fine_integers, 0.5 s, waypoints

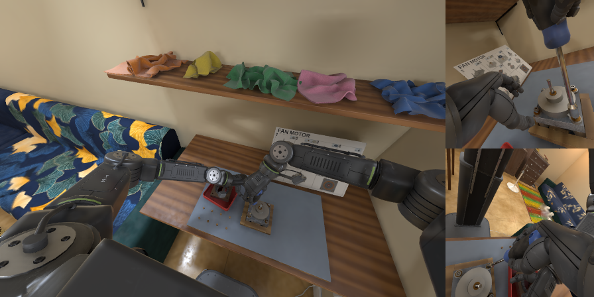R 401 2 247, 0 -5 -100, -74 67 -4, 22, tips 13 20 104, 21 54 106, 6 55 105, -9 36 47, -18 35 43. L 478 30 138, -4 -46 -89, -63 70 -33, 49, tips 13 -8 104, 20 -70 106, 5 -70 105, -8 -34 55, -18 -33 50. Base. Camera 131 28 752, 66 23 -71, 33 -94 0
40073,241,24731,12642,-28554,809,2164,1283,2043,10405,2054,5416,10586,552,5518,10519,-851,3590,4716,-1811,3464,4300,47817,2977,13819,9468,-27181,6400,4890,1262,-846,10449,1968,-6987,10560,538,-7006,10536,-807,-3388,5547,-1801,-3261,4998,0,0,0

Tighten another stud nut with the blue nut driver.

40248,271,24366,3642,-30899,864,615,1343,3071,10151,1896,4612,10355,574,5112,10351,-849,3568,4706,-1781,3463,4303,47829,2948,13806,9464,-27187,6389,4956,1265,-854,10450,1969,-7003,10561,539,-7022,10538,-810,-3383,5521,-1787,-3262,5007,0,2,3
